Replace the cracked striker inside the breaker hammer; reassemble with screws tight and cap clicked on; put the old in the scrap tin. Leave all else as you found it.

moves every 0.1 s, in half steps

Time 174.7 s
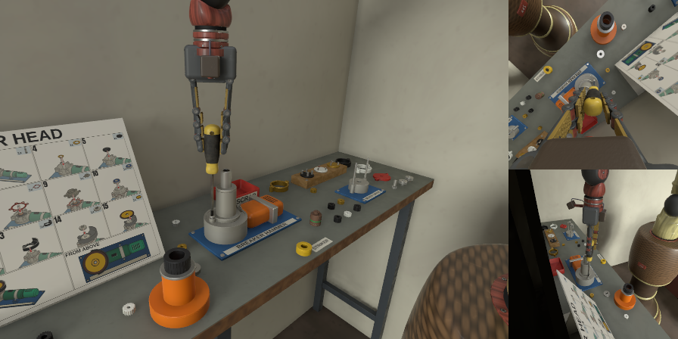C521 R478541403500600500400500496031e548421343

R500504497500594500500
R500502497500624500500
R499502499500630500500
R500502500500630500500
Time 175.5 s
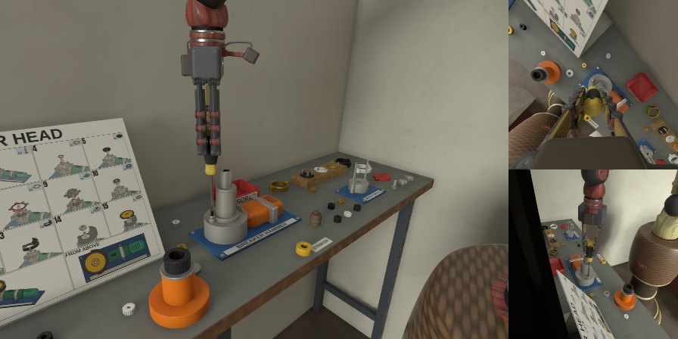C521 R477541403500600500509500600031e547422343

R501502504501632501500
R501502504501632501500
R501502504501630501500
R503502503501630501500
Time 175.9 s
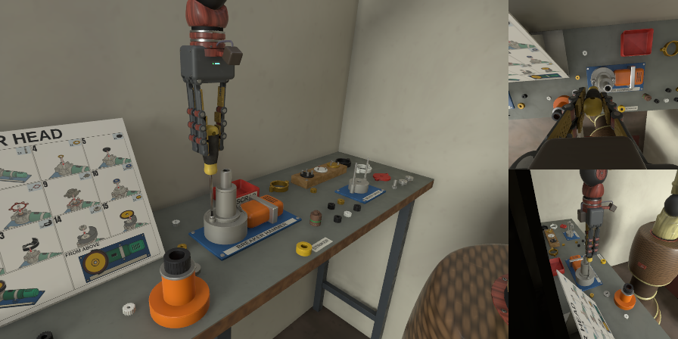C521 R476541403500600499583500556031e547422344

R503502503503630500500
R506502503503632500500
R506502503503630500500
R506502503501630501500
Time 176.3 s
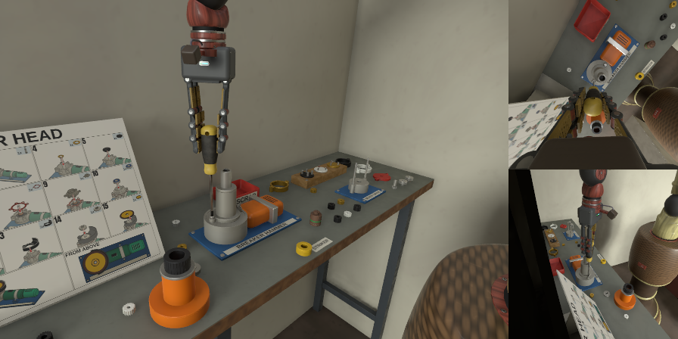C521 R477541404500600499598500481031e547422344

R507502501503630500500
R507502501501632499500
R506502500501630499500
R506502500501630499500
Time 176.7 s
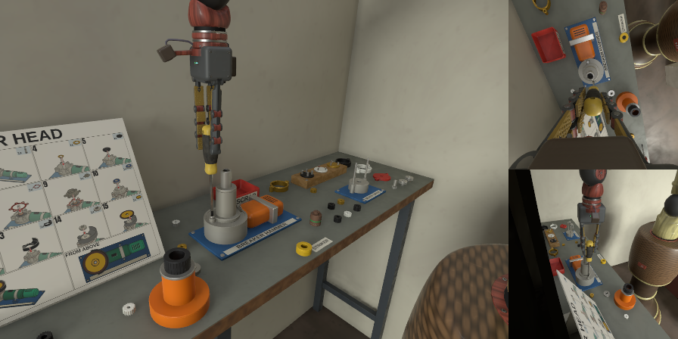C521 R477541404500600499547500412031e547422344

R507502499501622499500
R507502499500582500500
R506502500500536500500
hold
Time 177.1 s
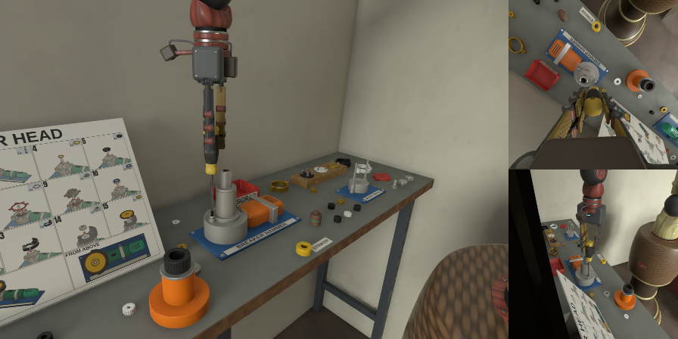C521 R478542404499600500491499400031e548422344

R503502500501502499500
hold
hold
R504492499
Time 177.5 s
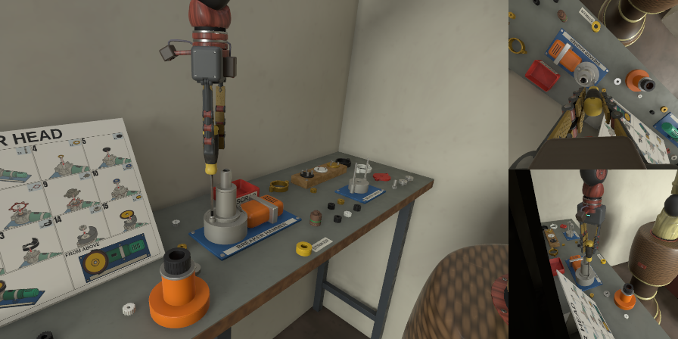C521 R477542404500600500491500400031e548422344

R503484500500492500500
R503482500500452500500
R501488501500406500500
R500496500501378501500
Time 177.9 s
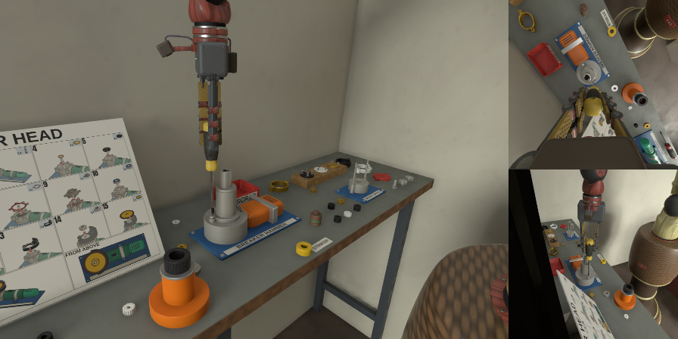C521 R477540404500600500533500405031e548421343

R500496500501372501500
R500496497500372500500
R500496497500372500500
R500498497500372500500
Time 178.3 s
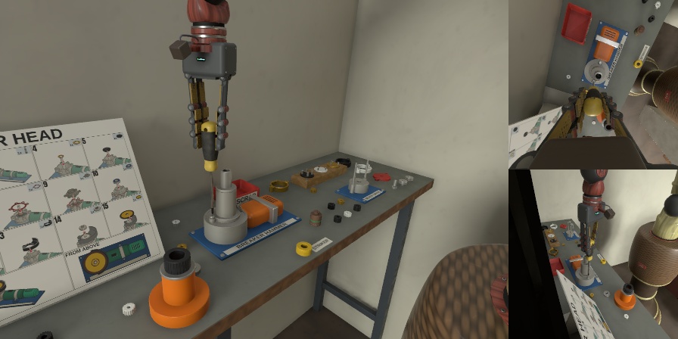C521 R477540404500600500594500466031e548421343

R501496499500372500500
R501496499500372500500
R501496499500372500500
R501496496500372500500
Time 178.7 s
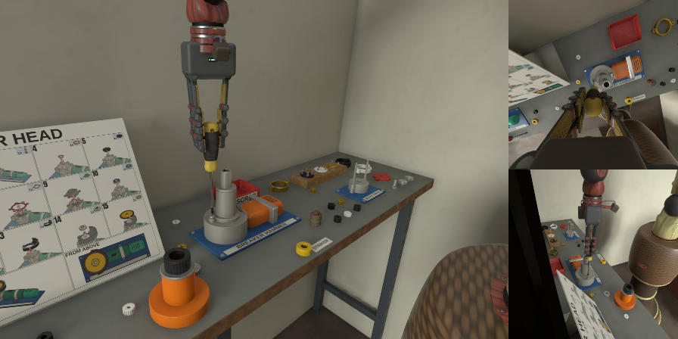C521 R477540404500600500586500551031e548421343

R503496497500372500500
R503496497500372500500
R504498499500372500500
R506496497500370500500
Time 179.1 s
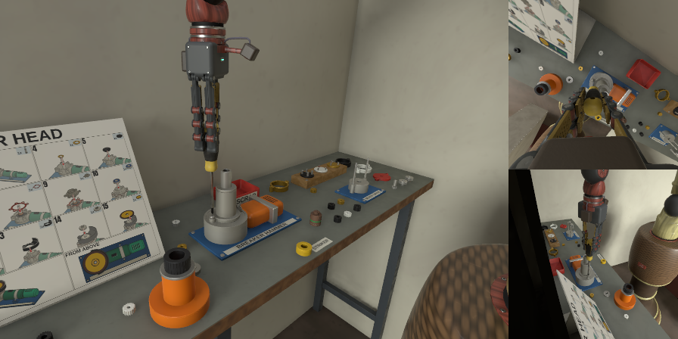C521 R477540403500600500515500599031e548421343

R506496497500370500500
R504496499499372501500
R504498499499372501500
R504498501501372501500
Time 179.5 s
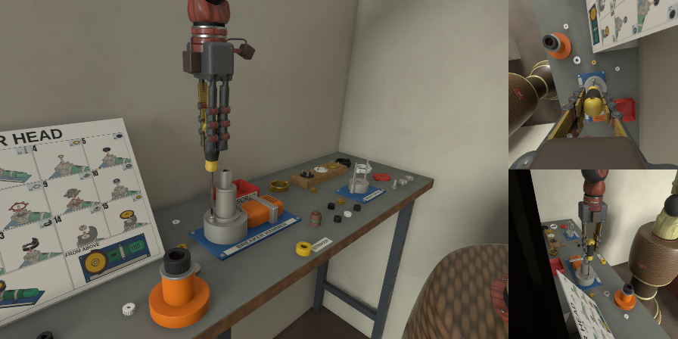C521 R477540403500600500432500574031e548421343

R506496500501372501500
R506496500500372500500
R506498500500380500500
R503508500500420500500
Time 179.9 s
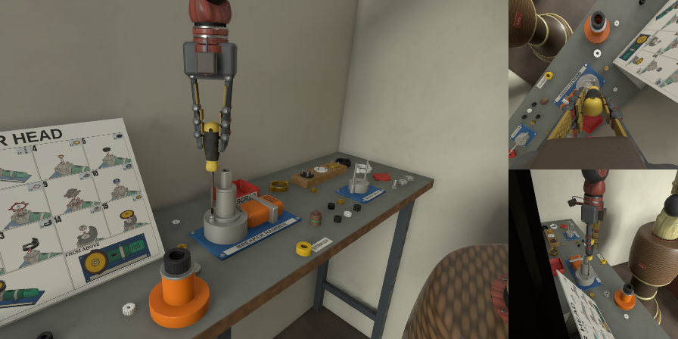C521 R478540403500600500400500498031e549421343

R503514500500474500500
R501512499500544500500
R501504499500596500500
R500502497500622500500
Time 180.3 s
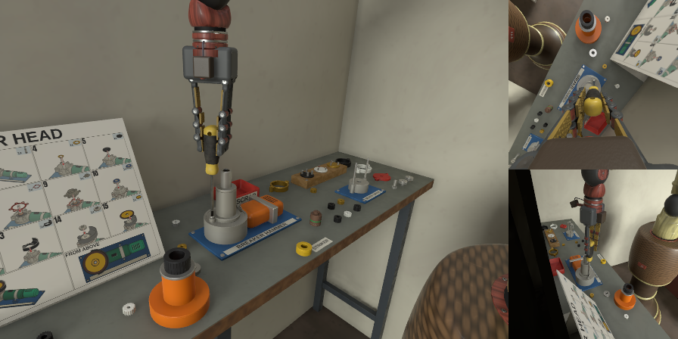C521 R478542403500600500403500523031e548422343

R500502497500628500500
R499502499500630500500
R500502500500630500500
R500502500501630501500
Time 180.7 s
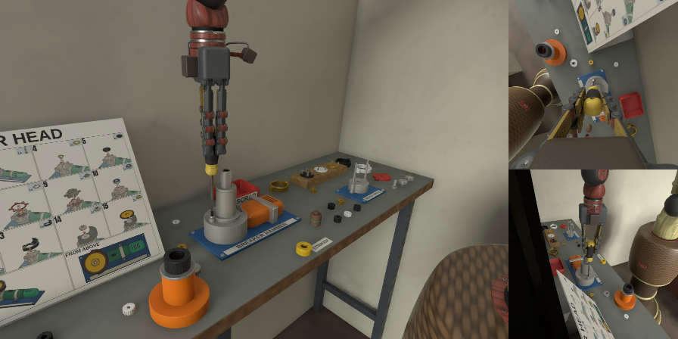C521 R477542403501600500466500594031e547422344

R501502501501630501500
R501502501501630501500
R501502501501630501500
R501502501501630501500
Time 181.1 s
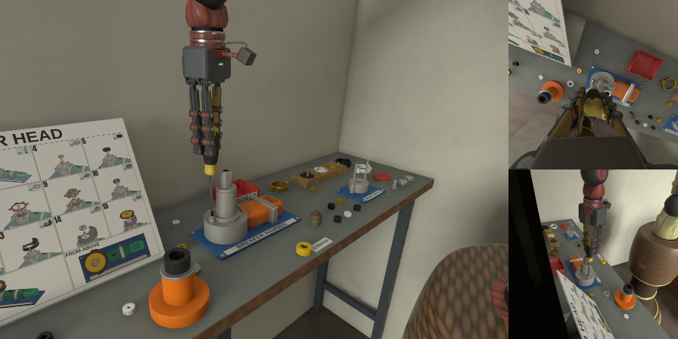C521 R477542403500600500551500586031e547422344

R503502503501630501500
R503502503501630501500
R504502504501630501500
R504502504501630501500
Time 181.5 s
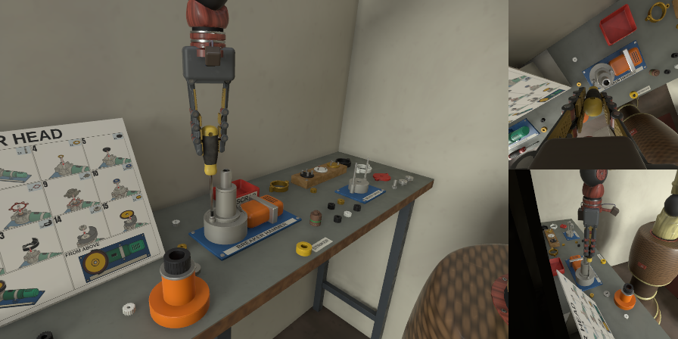C521 R477542403500600499599500515031e547422344

R504502504501632501500
R504502501501632499500
R504502501501630499500
R506502500501630499500
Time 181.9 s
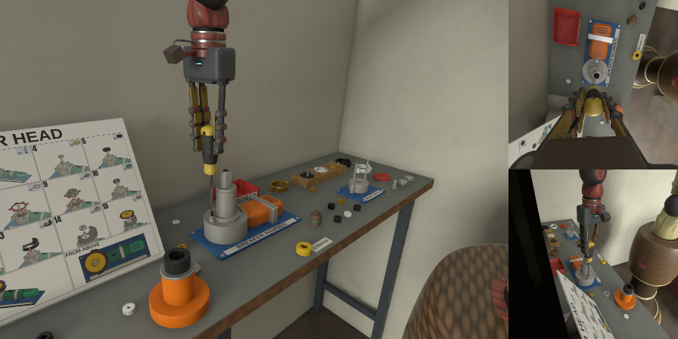C521 R477542404500600499573500432031e547422344

R507502501503630500500
R507502499503630500500
R506502500501622499500
R506502500500580500500
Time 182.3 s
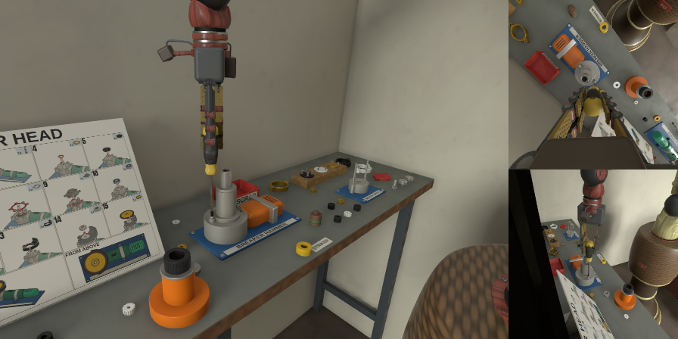C521 R477542404500600500498500400031e548422344

R504502501500536500500
hold
hold
hold
R503492500
